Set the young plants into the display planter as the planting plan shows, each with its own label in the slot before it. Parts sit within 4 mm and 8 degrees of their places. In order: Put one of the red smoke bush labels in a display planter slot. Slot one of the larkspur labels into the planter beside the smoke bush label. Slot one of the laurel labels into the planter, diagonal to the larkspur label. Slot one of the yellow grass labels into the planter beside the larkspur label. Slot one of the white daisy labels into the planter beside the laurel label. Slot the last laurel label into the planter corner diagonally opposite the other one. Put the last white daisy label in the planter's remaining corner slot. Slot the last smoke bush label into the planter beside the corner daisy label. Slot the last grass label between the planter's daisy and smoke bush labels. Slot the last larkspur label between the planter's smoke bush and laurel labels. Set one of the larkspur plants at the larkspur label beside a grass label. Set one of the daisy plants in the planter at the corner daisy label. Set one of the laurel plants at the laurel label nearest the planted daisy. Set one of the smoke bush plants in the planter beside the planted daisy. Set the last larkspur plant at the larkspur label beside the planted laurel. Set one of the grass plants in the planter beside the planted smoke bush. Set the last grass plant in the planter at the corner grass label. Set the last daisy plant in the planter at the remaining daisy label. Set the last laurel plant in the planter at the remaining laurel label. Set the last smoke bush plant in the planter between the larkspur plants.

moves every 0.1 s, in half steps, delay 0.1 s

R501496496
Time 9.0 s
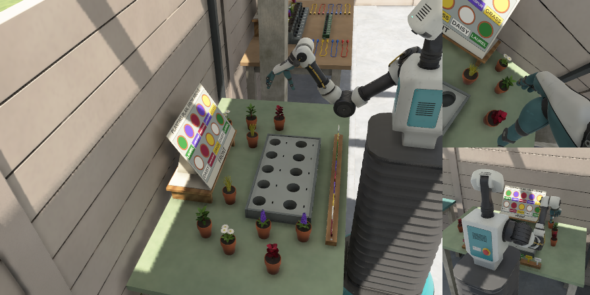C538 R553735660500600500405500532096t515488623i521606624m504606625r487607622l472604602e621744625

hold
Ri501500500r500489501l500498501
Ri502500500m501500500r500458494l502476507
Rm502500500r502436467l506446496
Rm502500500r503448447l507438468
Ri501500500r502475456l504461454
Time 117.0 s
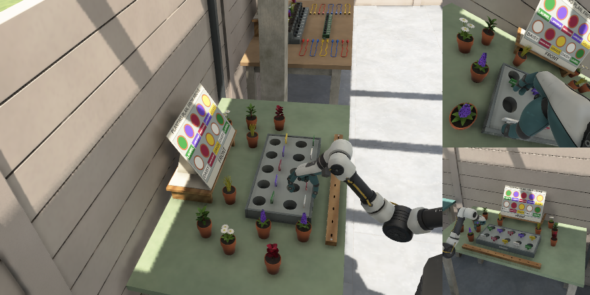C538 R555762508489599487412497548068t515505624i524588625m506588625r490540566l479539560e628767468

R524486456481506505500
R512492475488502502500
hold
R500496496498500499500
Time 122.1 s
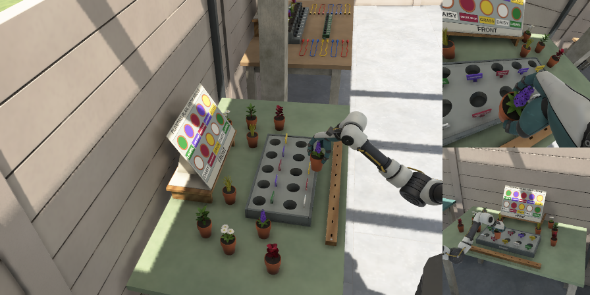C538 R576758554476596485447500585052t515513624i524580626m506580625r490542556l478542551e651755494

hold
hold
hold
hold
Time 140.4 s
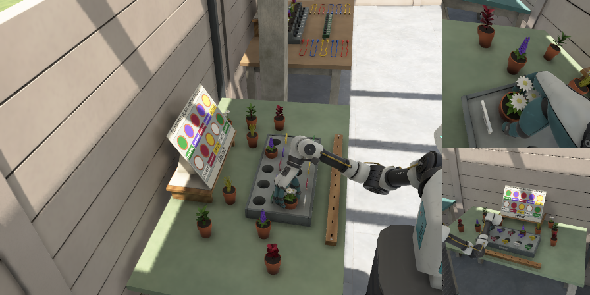C538 R544785522513596476413500451062t515508624i524585626m506585626r490540565l478540558e627766521

R492456514
R486434525498506499500
R480424529496514500500l501499501
R468424526493524501500
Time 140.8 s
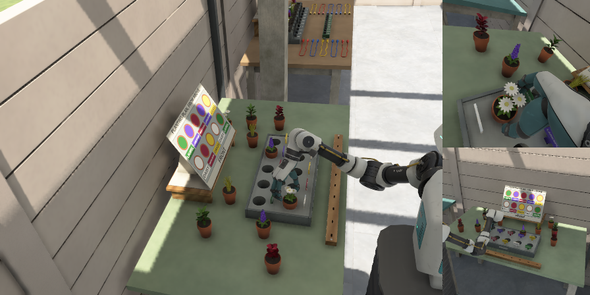C538 R541776526513596475411499454067t515506624i524588626m506588625r490540566l478540559e624762523

R457432517490532503500
R444444506488538502500
R434454498488538502500
R428466491488538502500
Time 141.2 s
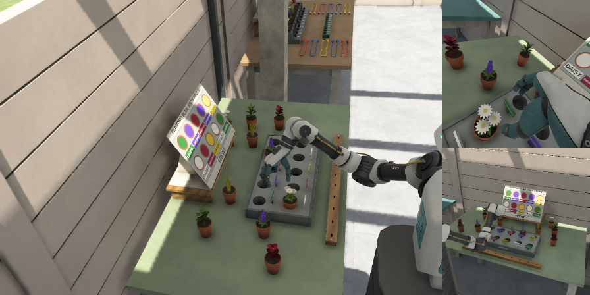C538 R531764529505594466403496475067t515506624i524588626m506588625r490540566l479539560e617758525

R425474487488538502500
R423480482488538502500
R424484480488538502500
R423488478490538503500
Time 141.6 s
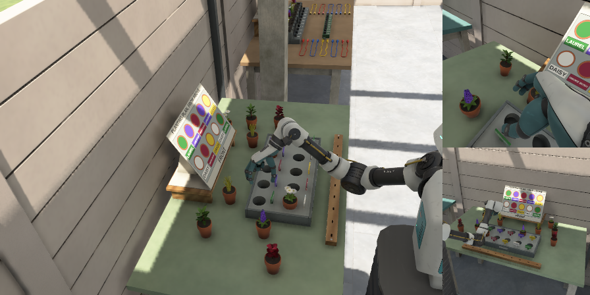C538 R515759526494590458400494502067t515506624i524588626m506588625r490540566l479539560e605758517

R423490476490538503500
R424494474490538503500
R425496472490538503500
R425498472490538503500
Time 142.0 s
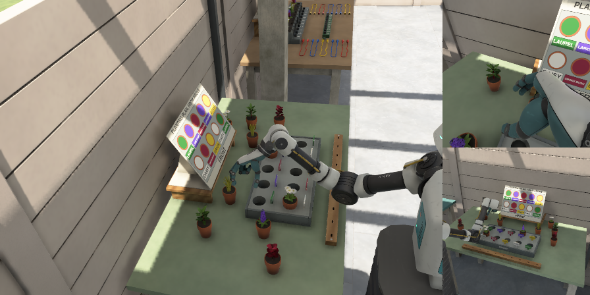C538 R499758522481587454404495529067t515506624i524588626m506588625r490540566l479539560e593758506

R426500470488538502500
R426502470488540502500
R428502471490538503500
R431502473490536503500
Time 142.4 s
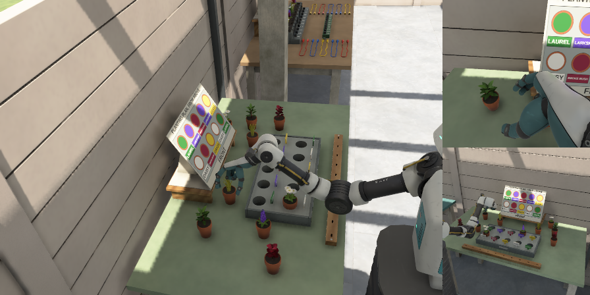C538 R483758516468582453416498554067t515506624i524588626m506588625r490540566l479539560e583756493

R439502474492532503500
R452502479495526502500
R467500485495518502500
R484498491497510501500
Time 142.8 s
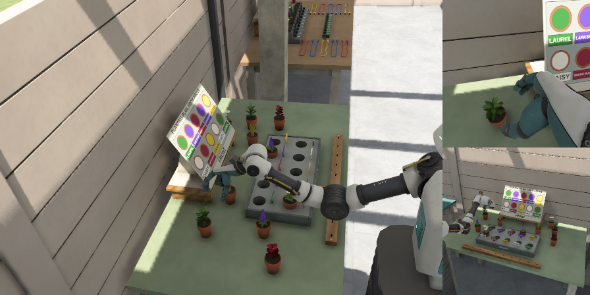C538 R470759512458579456428500570067t515506624i524588626m506588625r490540566l479539560e577752483

hold
hold
hold
hold
R493516491
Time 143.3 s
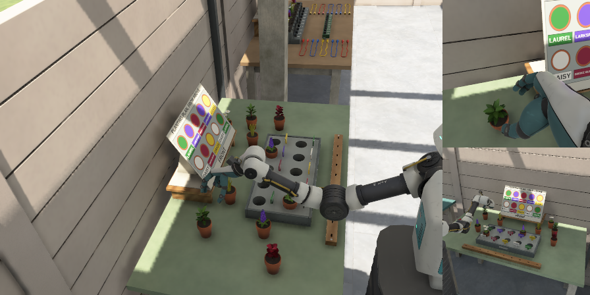C538 R469759511456579457430500572067t515506624i524588626m506588625r490540566l479539560e575751482

R485538483500502500500
R477562476
R474574473502502501500
R474576473
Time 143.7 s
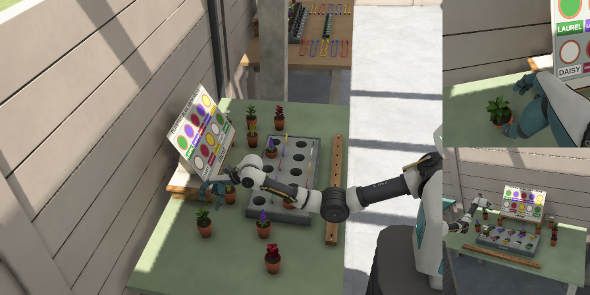C538 R465769508456579457431501572067t515506624i524588626m506588625r490540566l479539560e575751480

R476570473
R479556477
R484546481
R489532485
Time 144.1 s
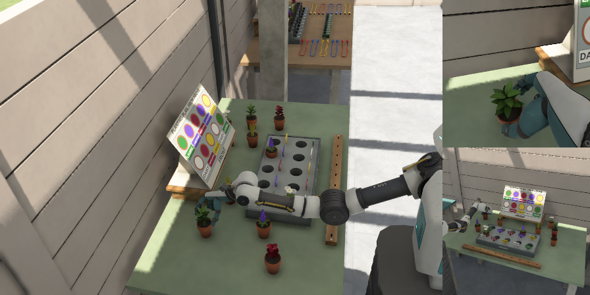C538 R460783504456579458431500572067t515506624i524588626m506588625r490540566l479539560e574750477

R494522489t500506500i500495500m500494500
R496508494t500512500i500489500m500488500
Rt500512500i500489500m500488500
Rt500499500i500488500m500488500
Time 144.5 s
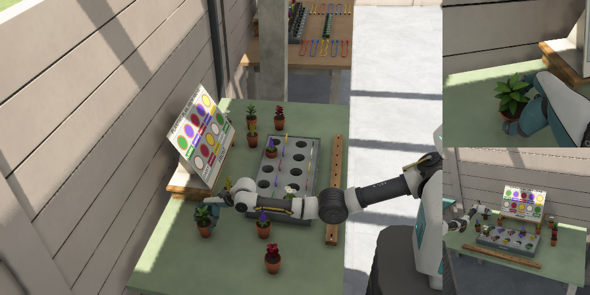C538 R459787502456579458431500572054t515512625i524581626m506581626r490540566l479539560e573748476

Rt501500500i499500500m500499499
R503498497t501507500i499500500m500499499r500500499l500500499
Rt501515499i499500499m500499498r500500497l500500497
Rm500497499l501500497
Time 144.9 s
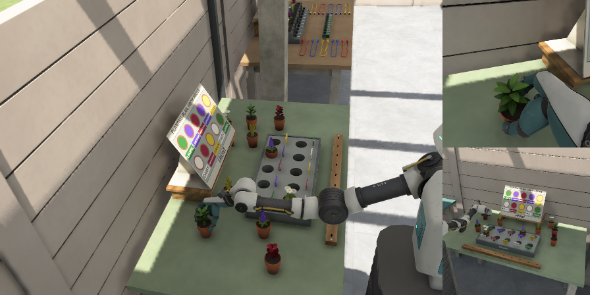C538 R459787502455579458431500572053t515511625i524579626m506579625r490540565l479539559e573748476

Rt500511499i500495499m500494499r500500497
Rt499510499r500500497l501501497
R503496499i500494500
Rr499500497
Rr499500497l500500498
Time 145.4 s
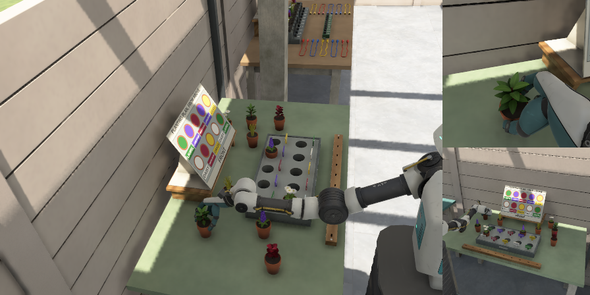C538 R459788502455579458431500572052t515512625i524579625m506580625r491540561l479540555e573748476

R503496497
Ri499495499r500501498l500500498
hold
R503488497
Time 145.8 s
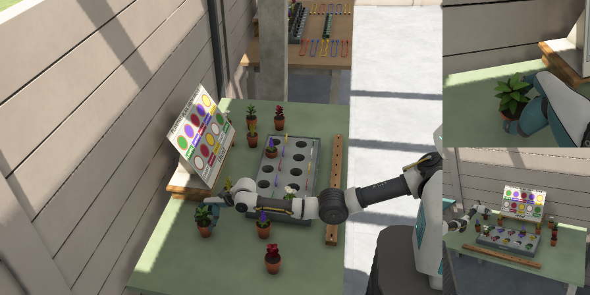C538 R459787502455579458431500572052t515512625i524579626m506580625r490540558l479540553e573748476

R504472500500498500500r500501499l500501499
R513460505500492500500
R529454514500486500500
R551456524500478500500r500501499l500501499
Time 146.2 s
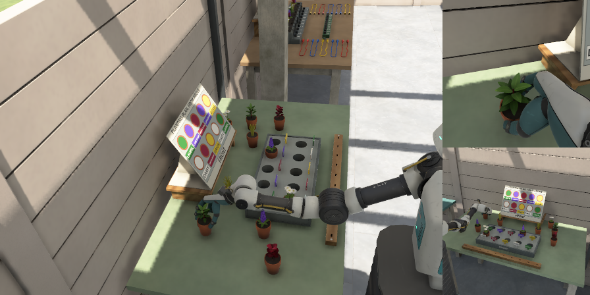C538 R460784503457579457430500571052t514512624i524578625m506580625r490541557l478541552e573749477

R571454537500470500500
R584454544499464502500
R589454546499462502500
R586458543500464500500
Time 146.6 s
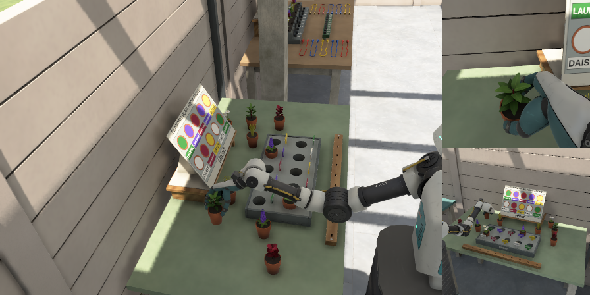C538 R473775510465579450418500557052t514512624i524578625m506580625r490542556l478542551e581756486

R577460539500466500500
R565466532498472499500
R551474524498478499500
R533482513500486500500
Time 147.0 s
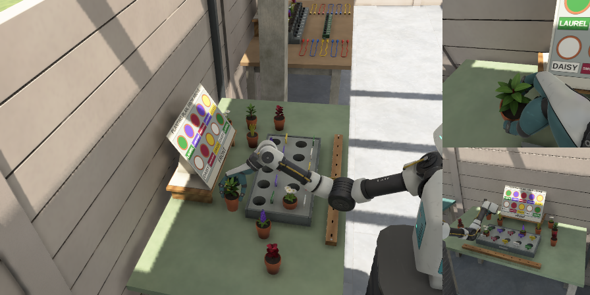C538 R489768518477579443407499537052t514512624i524578625m506580625r490542556l478542551e589758500

hold
R504494500
R501496498
hold
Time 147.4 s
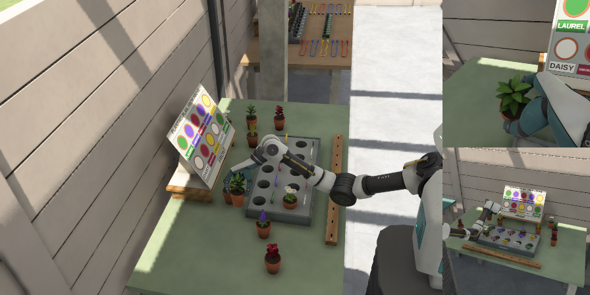C538 R493767520481579442405499531052t514512624i524578625m506580625r490542556l478542551e591758503

hold
B498497503
B496491508
B493485513
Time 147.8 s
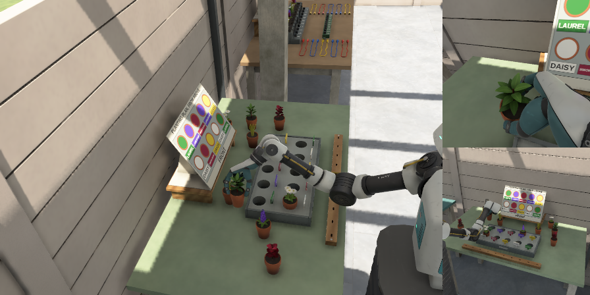C538 R493767520481579442405500530052t514512624i524578625m506580625r490542556l478542551e591758504

B489479517
B487473522
B485469527
B483465530
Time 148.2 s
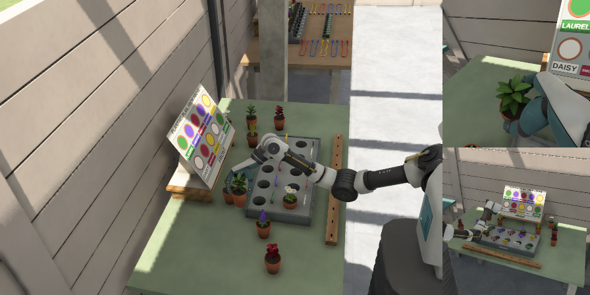C538 R495766520484579440403499525052t514512624i524578625m506580625r490542556l478542551e593758509

B482462532
B481459534
B480459535
B480459535
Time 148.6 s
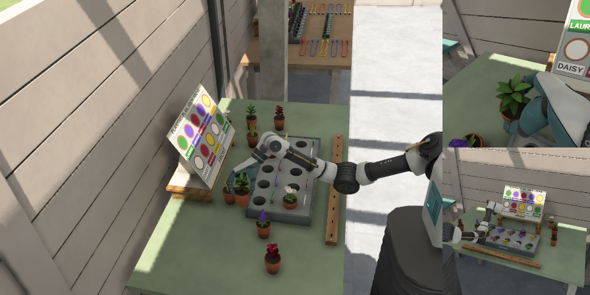C538 R497767520491579439401500515052t514512624i524578625m506580625r490542556l478542551e596758518

B481459534
B482461533
B482464531
B484468527
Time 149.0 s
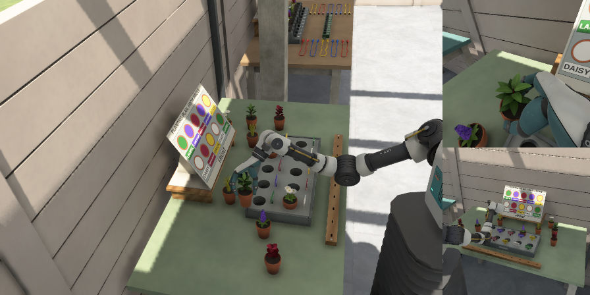C538 R500767520497579438400500504052t514512624i524578625m506580625r490542556l478542551e599758528

B487472524
B489478519
Rt502511499i500496500r499501500 B491483514
B495489510
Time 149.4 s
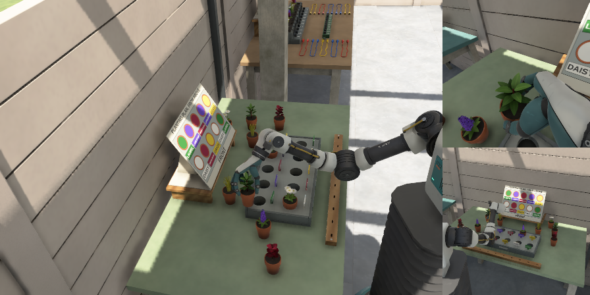C538 R502767520501579438400500497052t514512624i524578625m506580625r490542556l478542551e600758535

B498496504
hold
hold
hold
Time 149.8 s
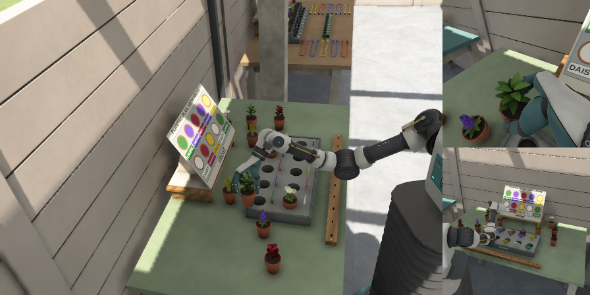C538 R502767519502579439400500496052t515512624i524579625m506580625r490543556l478542551e600758537

hold
hold
hold
hold
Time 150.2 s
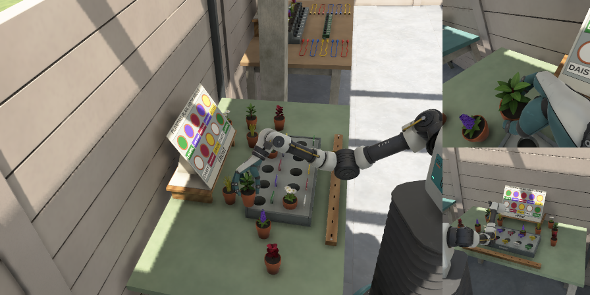C538 R503767520502579438400499496052t515512624i524579625m506580625r490543556l478542551e600758537

hold
R516498513500492500500
R531502532500484500500t500511499
R543508549500478500500
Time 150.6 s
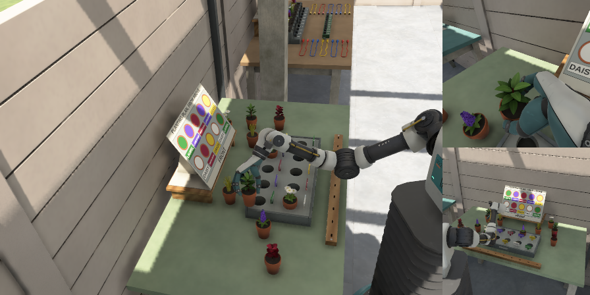C538 R504767521504579439400500493052t515512624i524579625m506580625r490543556l478542551e601758538

R547514551500476500500
R538520539500478500500
R524520520500484500500
R510512506
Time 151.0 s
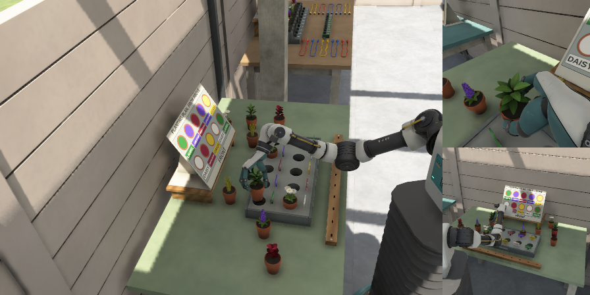C538 R512771530513579440403499478052t515512624i524579625m506580625r490543556l478542551e604757549

hold
hold
hold
R505510498
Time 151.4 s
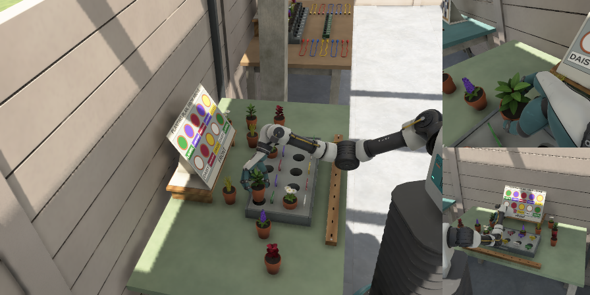C538 R513772531515579440403500476052t515512624i524579625m506580625r490543556l478542551e605757550

R505524498
R503536497
R503538497
R503536497
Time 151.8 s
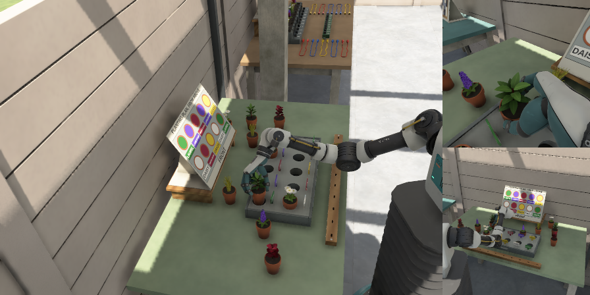C538 R513778531515579440403500476052t515512624i524579625m506580625r490543556l478542551e606758549

R503530497
R503520497
R505514498t500508499i500496499m500496499
R503504499t500503500i500499500m500499500
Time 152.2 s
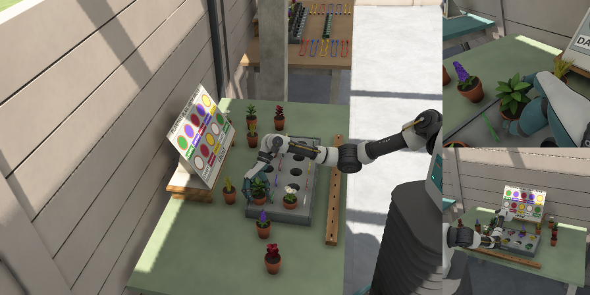C538 R514785531515579440403500476052t515512624i524579625m506580625r490543556l478542551e607760548

Rt500499500i500501500m500501500
Rt500497500i500504500m500503500
Rt500496500i500505500m500505500
hold
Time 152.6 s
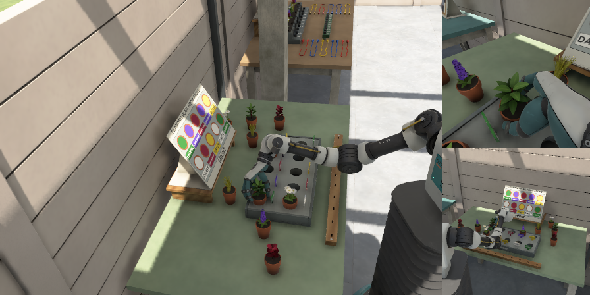C538 R514785531514579440403500476056t515510624i524581625m506582625r490543556l478542551e607760548

Ri500503500r500499502l500499502
Rr500497504l500499503
Rt500501500r501497505l501498506
Rt500501500r500499506l500499504
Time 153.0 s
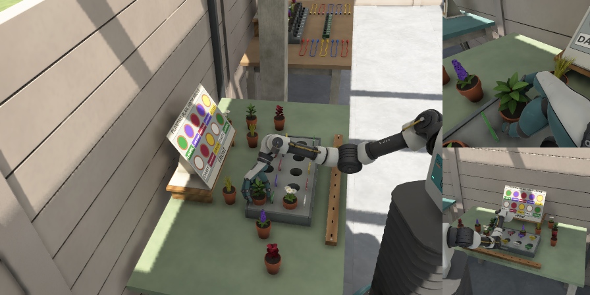C538 R514785531514579440403500476063t515508624i524585625m506585625r490541559l478541553e607760548

Rr500500504l500500503
Rr500501503l500500502
Rr500500502
Rr500500502
R501486503t500497500i499503500m500503500l501500501
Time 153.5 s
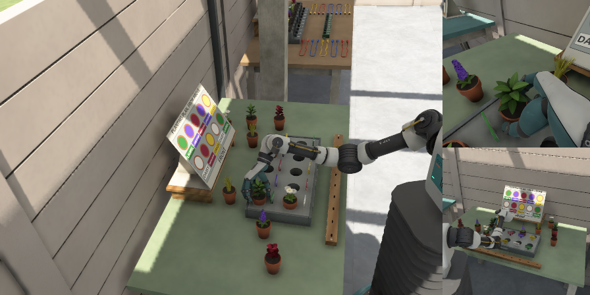C538 R514785531515579440403500476062t515508624i524585625m506585625r490540565l478540558e607760548

R499468513r500500501
R496442522502498501500
R494420530504494501500i500501500l500499501
R492410525504492501500
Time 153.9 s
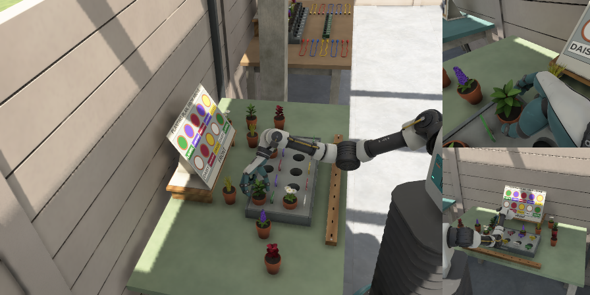C538 R513778534515579441403500475067t515506624i523588625m506588625r490540566l479540559e606758550

R493410508506488502500
R493420476509486504500
R492432443511484504500
R494448413509482506500
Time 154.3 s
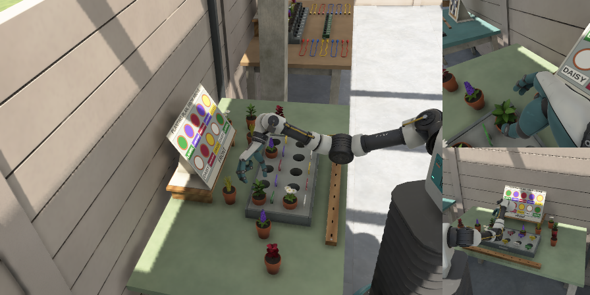C538 R511762534518582446406499467068t515506624i523588625m506588625r490540566l478539559e599748550

R495462395510480506500
R497478383510480506500
R497486378510480506500
R499494379511480504500
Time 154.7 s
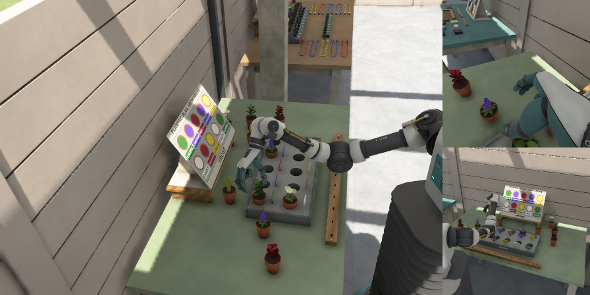C538 R509756513521587455411498454068t515506624i523588625m506588625r490540566l478539559e593746536

R499500379512478507500
R501504380512478507500
R502508380510480506500
R501508384510482506500
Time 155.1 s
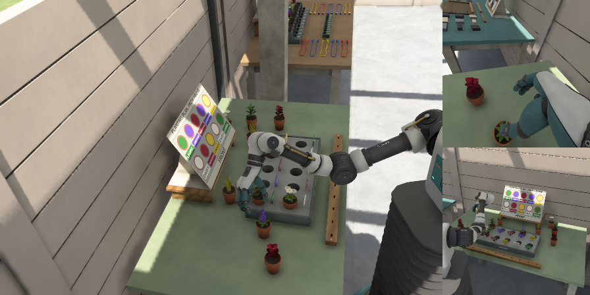C538 R509757489524591465419499441068t515506624i523588625m506588625r490540566l478539559e590744518

R501508395510482506500
R501506412509484506500
R502504434507490503500
R502502458504494501500
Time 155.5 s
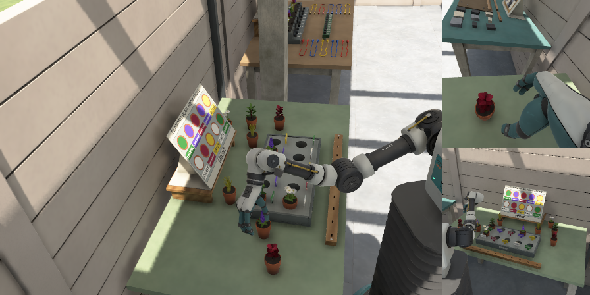C538 R509759470524594474427500432068t515506624i523588625m506588625r490540566l478539559e589739503

hold
R502498494
hold
hold
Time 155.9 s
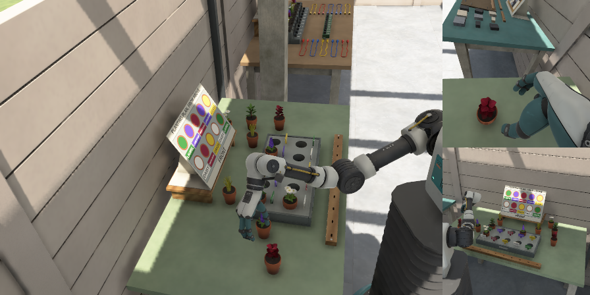C538 R509760466524594476428501430068t515506624i523588625m506588625r490540566l478539559e589737500

R510516491
R517538483
R526562474499500502500
R529574471
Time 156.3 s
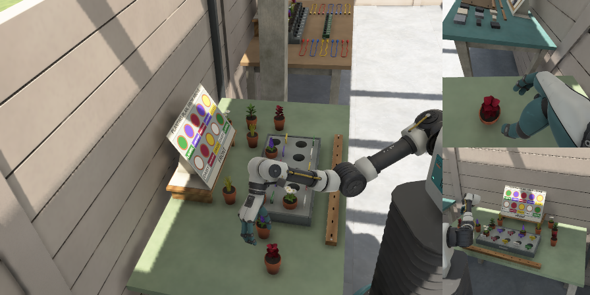C538 R511765464524594475428500431068t515506624i523588625m506588625r490540566l478539559e591741499

R532576469
R528570472
R524560477
R520548482
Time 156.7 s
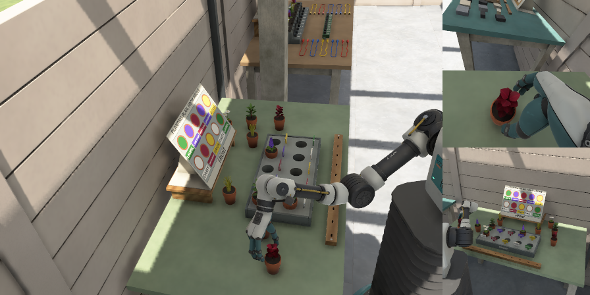C538 R516780458524594475428500431068t515506624i523588625m506588625r490540566l478539559e598751495

R514532486
R511520487t500506500i500494500m500494500
R507510492t500512500i500488500m500488500
Ri500488500m500488500
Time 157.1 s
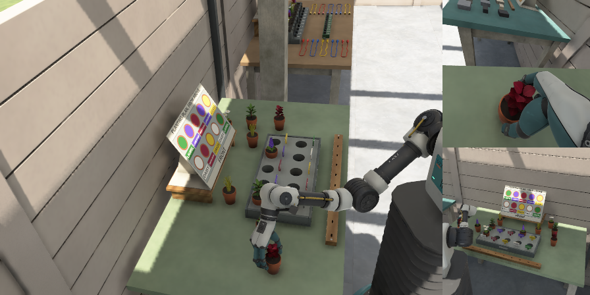C538 R519787456524594475428500431062t515508625i524585625m506585626r490540566l478539559e601755493

Rt500498500i500488500m500488500
Rt500502500i500500499m500499500
Rt500508500i500500499m500499499r500500498l501501499
Rt501515499i500501500m500500499r500500497l501500497
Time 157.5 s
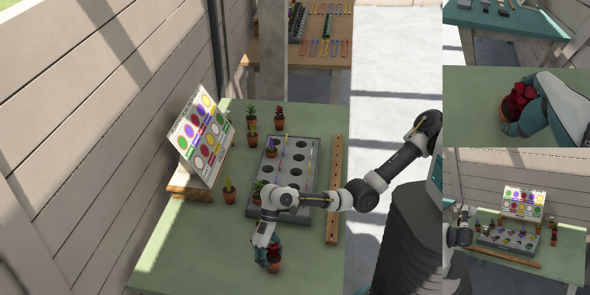C538 R519787456524594475428500431054t515508625i524577625m506578626r490540566l478539559e601755493

R503498499i500498500
R501488498i499495500m500495499r500500497l501500497
R501466498m500494499r500500497l501501497
R497438501t500510499
